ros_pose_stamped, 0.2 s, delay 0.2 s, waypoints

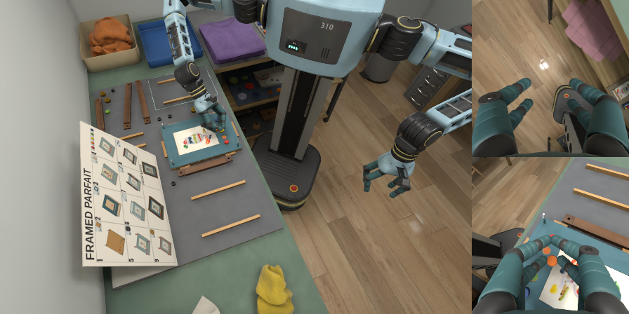R 342 -222 865, 22 63 -75, 95 -32 0, 0, tips 19 -5 130, 19 8 131, -19 18 131, -19 -12 131. L 391 344 929, 20 3 -98, 17 -98 0, 56, tips 19 36 131, 19 -36 131, -19 -36 131, -19 36 131. Base. Camera 888 107 1636, -49 -23 -84, -42 91 -1
right_pose: {position: {x: 0.3423, y: -0.2224, z: 0.8652}, orientation: {x: -0.760, y: -0.543, z: -0.291, w: 0.207}}
right_gripper: {position: 0.0000}
right_thumb: {thumb_x: 0.0187, thumb_y: -0.0053, thumb_z: 0.1304}
right_index: {index_x: 0.0186, index_y: 0.0077, index_z: 0.1306}
right_middle: {middle_x: -0.0186, middle_y: 0.0181, middle_z: 0.1312}
right_ring: {ring_x: -0.0186, ring_y: -0.0124, ring_z: 0.1311}
left_pose: {position: {x: 0.3907, y: 0.3444, z: 0.9289}, orientation: {x: -0.991, y: -0.086, z: -0.099, w: 0.008}}
left_gripper: {position: 0.0559}
left_thumb: {thumb_x: 0.0186, thumb_y: 0.0360, thumb_z: 0.1311}
left_index: {index_x: 0.0186, index_y: -0.0362, index_z: 0.1307}
left_middle: {middle_x: -0.0186, middle_y: -0.0362, middle_z: 0.1307}
left_ring: {ring_x: -0.0186, ring_y: 0.0361, ring_z: 0.1309}
base: {forward: 0.0000, left: 0.0000, turn_left: 0.000}

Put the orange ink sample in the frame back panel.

right_pose: {position: {x: 0.3373, y: -0.2082, z: 0.8477}, orientation: {x: -0.743, y: -0.566, z: -0.284, w: 0.216}}
right_thumb: {thumb_x: 0.0187, thumb_y: -0.0026, thumb_z: 0.1296}
right_index: {index_x: 0.0186, index_y: 0.0041, index_z: 0.1287}
right_middle: {middle_x: -0.0186, middle_y: 0.0130, middle_z: 0.1299}
right_ring: {ring_x: -0.0186, ring_y: -0.0077, ring_z: 0.1293}
left_pose: {position: {x: 0.3903, y: 0.3444, z: 0.9290}, orientation: {x: -0.991, y: -0.086, z: -0.100, w: 0.008}}
left_gripper: {position: 0.0560}
left_thumb: {thumb_x: 0.0186, thumb_y: 0.0367, thumb_z: 0.1312}
left_index: {index_x: 0.0186, index_y: -0.0360, index_z: 0.1303}
left_middle: {middle_x: -0.0186, middle_y: -0.0360, middle_z: 0.1303}
left_ring: {ring_x: -0.0186, ring_y: 0.0361, ring_z: 0.1304}
base: {forward: 0.0001, left: 0.0000, turn_left: 0.000}
